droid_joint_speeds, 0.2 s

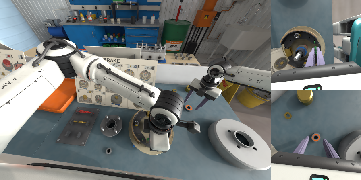R joints 92 50 -107 86 -88 75 -104, 512 -310 56, 0 0 -100, -64 -77 0, 64. L joints 94 2 -99 114 90 -80 23, 268 -51 102, 0 0 -100, -100 -1 0, 9. Torso joints 368. Base. Head 6 47. Camera 149 9 537, 68 7 -73, 11 -99 0

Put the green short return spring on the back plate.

[0.00, 0.00, 0.00, 0.00, 0.00, 0.00, 0.00, 0.50, -0.04, -0.02, -0.04, -0.02, -0.05, 0.03, 0.00, 1.00, 0.000, 0.000, 0.000, 0.00, 0.00, 0.00]
